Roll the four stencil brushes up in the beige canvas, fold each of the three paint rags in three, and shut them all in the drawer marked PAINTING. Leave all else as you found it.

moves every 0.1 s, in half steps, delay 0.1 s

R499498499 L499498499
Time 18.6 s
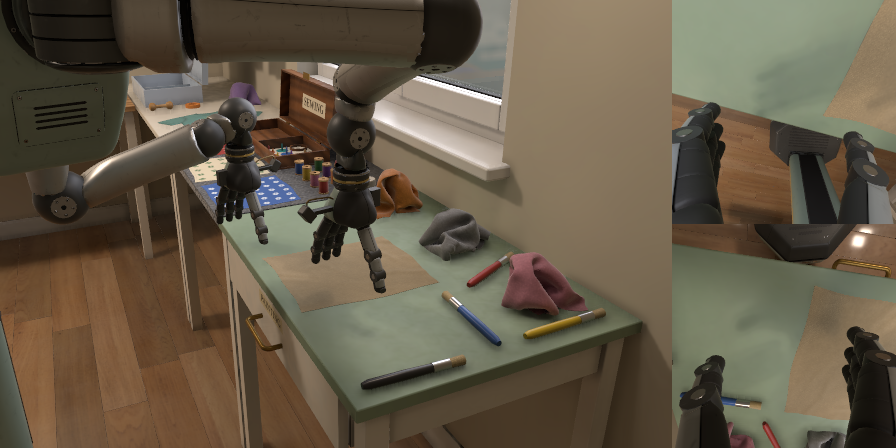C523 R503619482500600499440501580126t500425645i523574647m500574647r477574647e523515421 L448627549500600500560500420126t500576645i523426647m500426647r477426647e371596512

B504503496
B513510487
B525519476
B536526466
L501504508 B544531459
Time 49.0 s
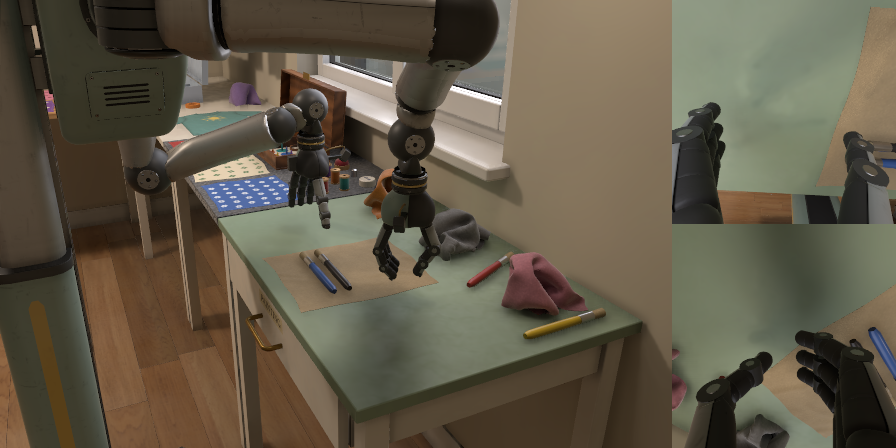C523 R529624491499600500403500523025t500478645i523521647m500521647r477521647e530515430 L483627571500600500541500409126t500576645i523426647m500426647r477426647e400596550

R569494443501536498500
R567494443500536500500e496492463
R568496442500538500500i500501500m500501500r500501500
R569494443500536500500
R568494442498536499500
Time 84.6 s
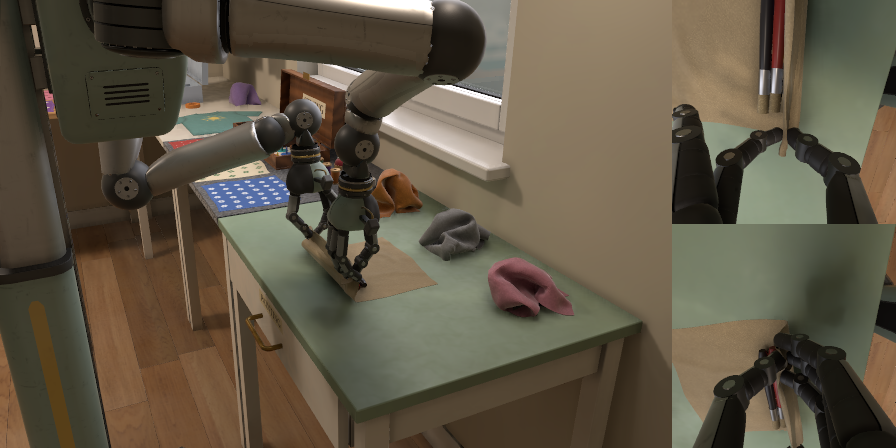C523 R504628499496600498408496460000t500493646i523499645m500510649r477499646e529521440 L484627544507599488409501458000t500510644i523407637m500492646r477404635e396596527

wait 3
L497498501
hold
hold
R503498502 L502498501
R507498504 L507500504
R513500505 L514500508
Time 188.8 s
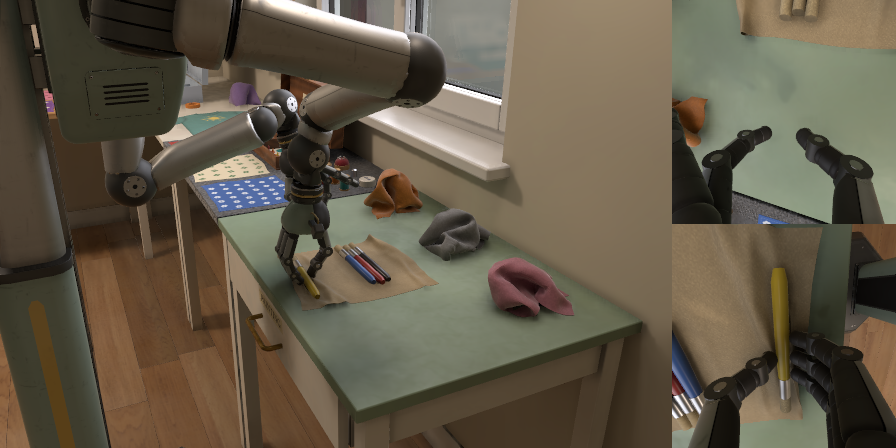C523 R480637514494600497407493463012t500484646i523514648m500514647r477513648e522533462 L484626577530595495414525456025t500522645i523397629m500479647r477397629e396596533

Rt500510497i500494498m500496498r500495498
Rt500513496i500493498m500495498r500495498
Rr500494497
hold
hold
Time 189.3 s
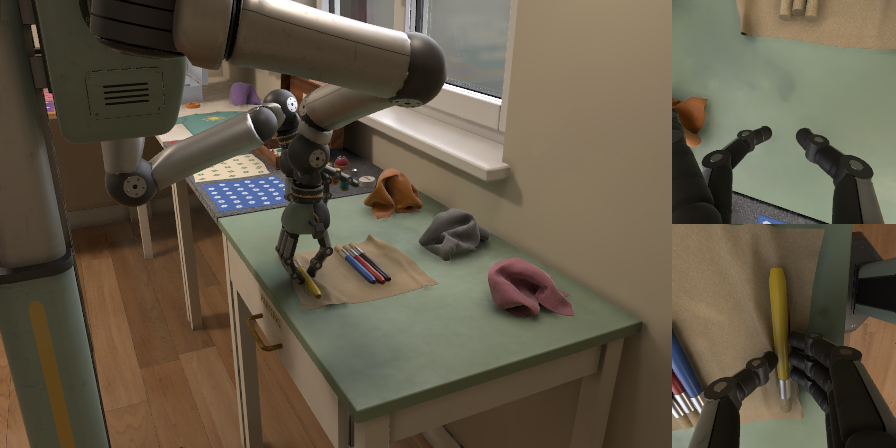C523 R481636514494600497407493463010t500485646i523513647m500512647r477512647e522533462 L484626577530595495414525456025t500522645i523397629m500479647r477397629e396596533

hold
R499496497t500509496i500495498m500496498r500495498
R499488497t500507498i500496499m500497499r500496499
R498478499
R498472499t500505498i500497499e506476501
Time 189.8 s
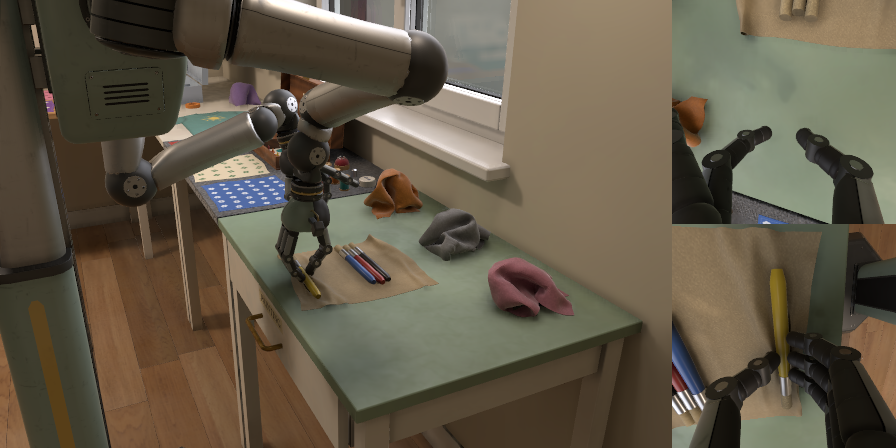C523 R480635514494600497407493463004t500489644i523511647m500511646r477510646e522532462 L484626577530595495414525456025t500522645i523397629m500479647r477397629e396596533

R501470498t500504498i500498499m500498499r500498499
R504470500t500504498i500497499m500498499r500498499
R518476508500498500500t500500502i500498501m500499501r500499501
R534484517501498498500t500500502i500497501m500498501r500498501
R554490526502498497500t500500502i500497501m500497501r500497501
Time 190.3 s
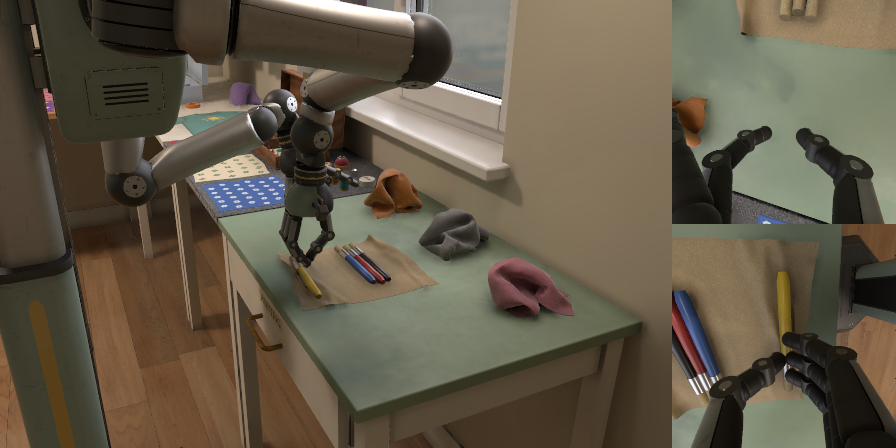C523 R483628515494600497408493462000t500493644i523507646m500509646r477507646e524527462 L484626577530595495414525456025t500522645i523397629m500479647r477397629e396596533

R566496530502498497500t500502501i500497500m500495500
R566498530502498497500t500502499i500499499m500499499r500499499
R540498518t500506498i500497499m500497499r500497499
Rt500504499r500499500
Rt500503499r500499500
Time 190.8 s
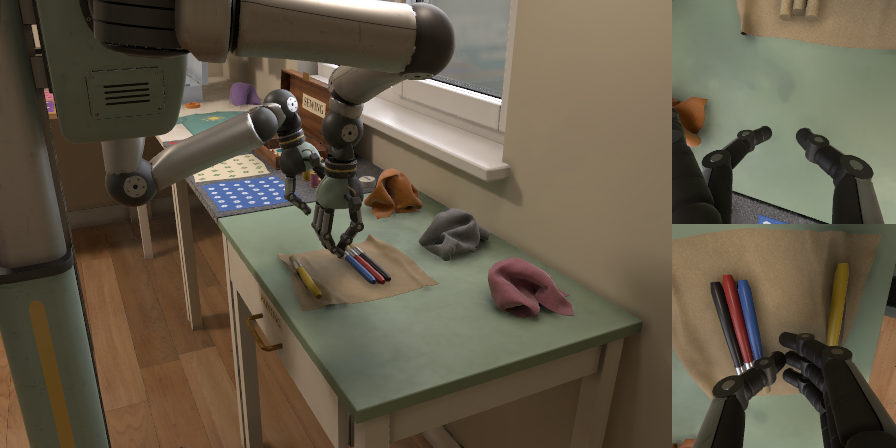C523 R497627522496600498408496461000t500494644i523504646m500508647r477504646e524524462 L484626577530595495414525456025t500522645i523397629m500479647r477397629e396596533

hold
R493500496t500499499i500503500m500499499r500503500
R486502492t500492500i500510501m500505499r500510501
R476502486500502500500t500486500i500515501m500509499r500515501
R467502481499504502500t500486501i500515501m500511500r500514501
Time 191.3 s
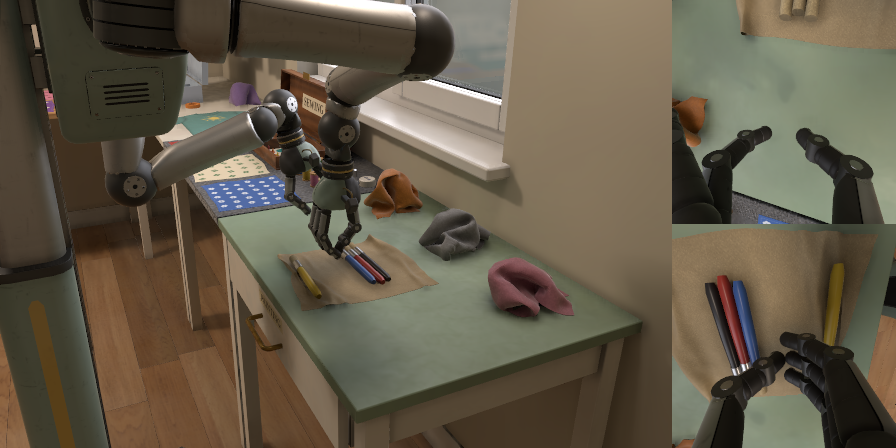C523 R495627521496600498408496461002t500491644i523507646m500510646r477508646e524524462 L484626577530595495414525456025t500522645i523397629m500479647r477397629e396596533

R462504481r500509500
R461506480500502500500
R462506481500504500500
R464506482
R469508485500502500500
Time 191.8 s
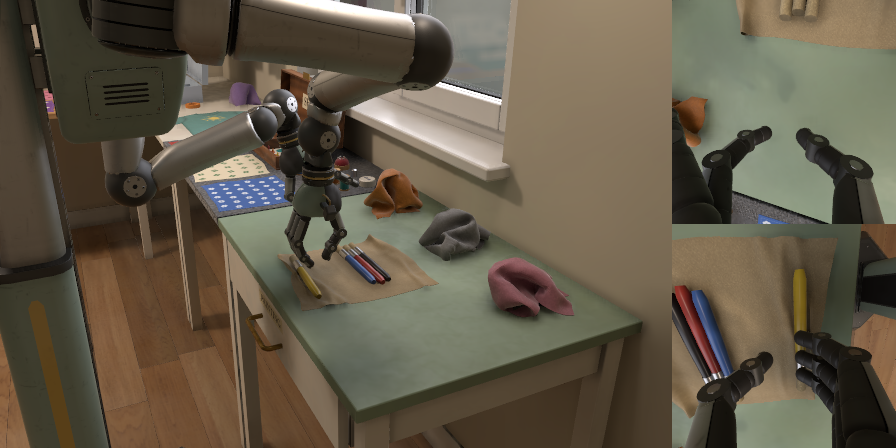C523 R486629516496600498407495464023t500479645i523520647m500520647r477520647e524527461 L484626577530595495414525456025t500522645i523397629m500479647r477397629e396596533

R476510486500502500500
R483514490
R490518494
R495522497
R497522498
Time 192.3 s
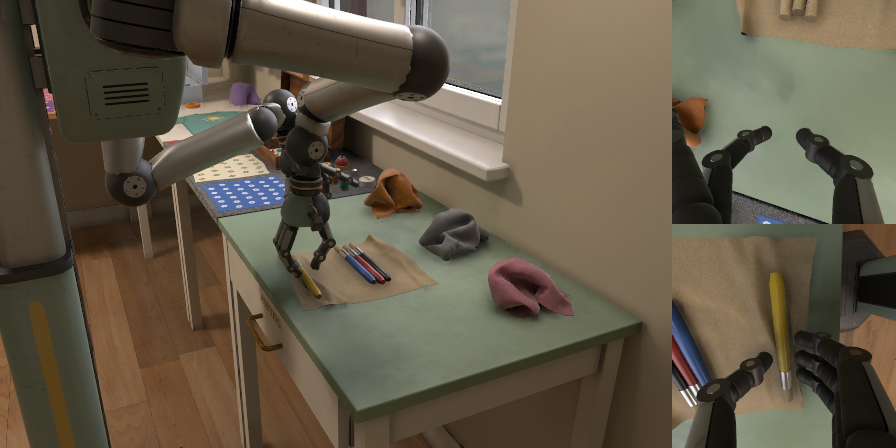C523 R481633513496600498406495465024t500478645i523520647m500520647r477520647e523531461 L484626577530595495414525456025t500522645i523397629m500479647r477397629e396596533

R499520497
R499514497
R498506499
hold
hold
Rt500502500i500498500m500498500r500499500
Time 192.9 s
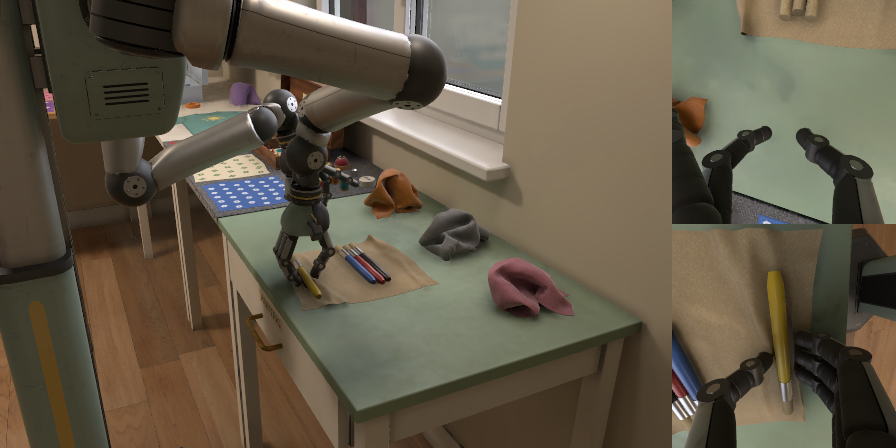C523 R481637513496600498406495465024t500479645i523520647m500520647r477520647e522533461 L484626577530595495414525456025t500522645i523397629m500479647r477397629e396596533

Rt500506500i500495500m500495500r500495500
Ri500494500m500494500
Rt500506500i500494500m500494500r500495500
R498500499t500506500i500494500m500494500r500495500
Rt500501500i500494500m500494500r500495500
Rt500501499i500499499m500493499r500494499
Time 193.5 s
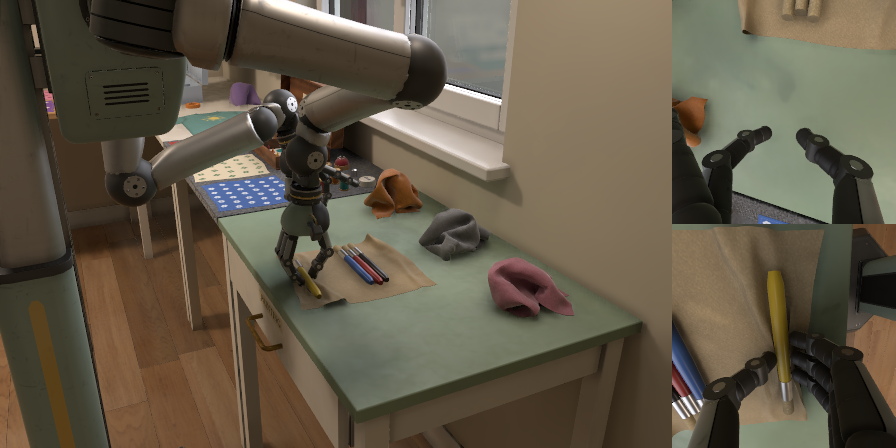C523 R481637513496600498406495465013t500483646i523514647m500514648r477515647e522533461 L484626577530595495414525456025t500522645i523397629m500479647r477397629e396596533

Rm500492499r500493499
Rm500492499r500493499
Ri500499499m500496498r500499499
Rt500506498i500497499m500495497r500498498
Rt500510497i500495499m500494497r500497498
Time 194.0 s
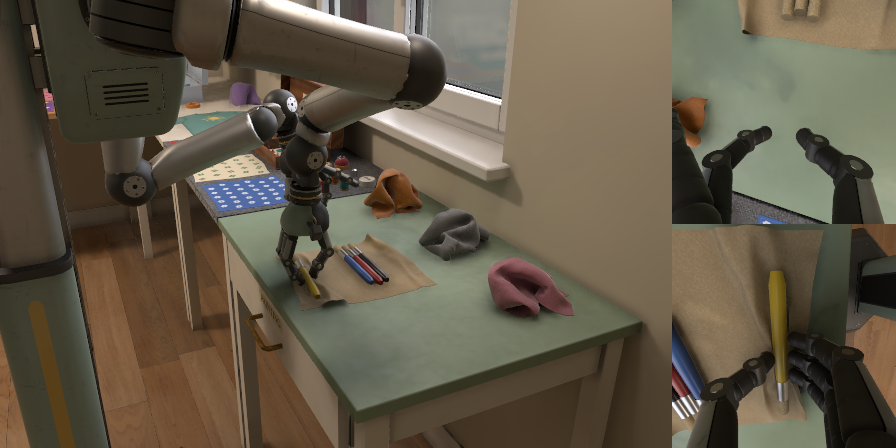C523 R481637513496600498406495465013t500481646i523513646m500512648r477511647e522533461 L484626577530595495414525456025t500522645i523397629m500479647r477397629e396596533

Rt500512496i500494499m500493497r500495498
Rt500511496
hold
hold
R498494499
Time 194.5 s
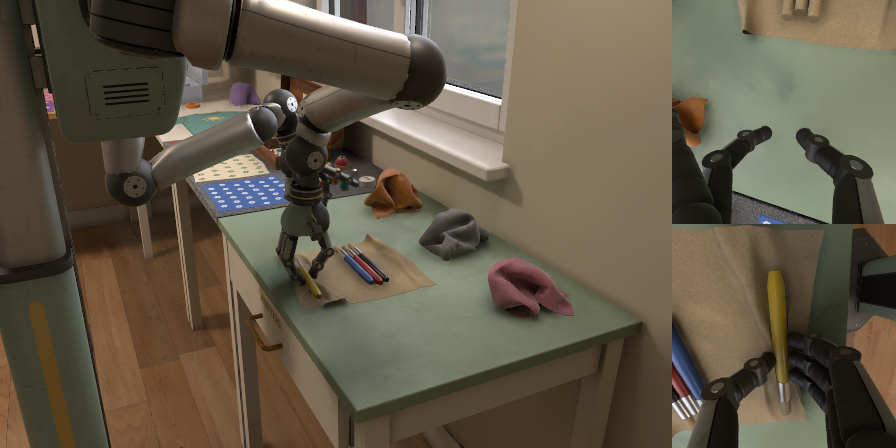C523 R481637513496600498406495465011t500483645i523512647m500511647r477511646e522534461 L484626577530595495414525456025t500522645i523397629m500479647r477397629e396596533

R498484499
R498474499
R501468498
R504468500
R511472504
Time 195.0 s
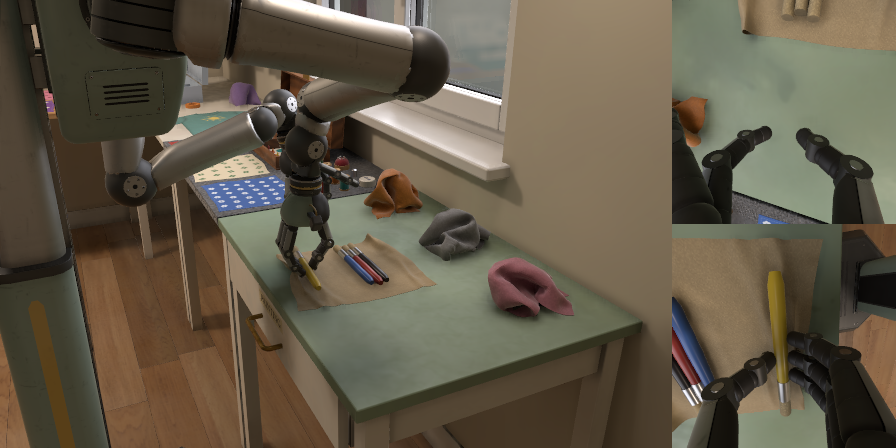C523 R481631513496600498406495465011t500483645i523512647m500511647r477511646e523531461 L484626577530595495414525456025t500522645i523397629m500479647r477397629e396596533

R531478515500498500500
R552486525501496498500e504474505
R568494534501494498500
R575498538502494497500
R573500537502494497500
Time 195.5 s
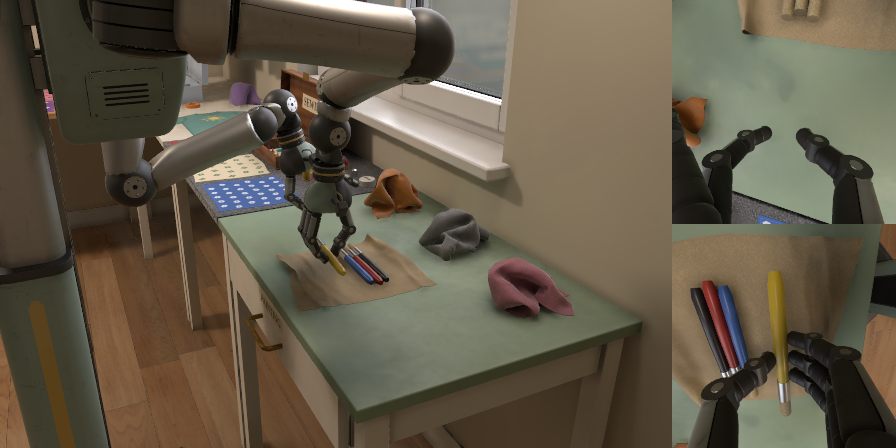C523 R494628520496600498408496462011t500483645i523512647m500511647r477511646e524525461 L484626577530595495414525456025t500522645i523397629m500479647r477397629e396597534

R566502533502494497500
R547510522
R525520512
R509522505
R502516501
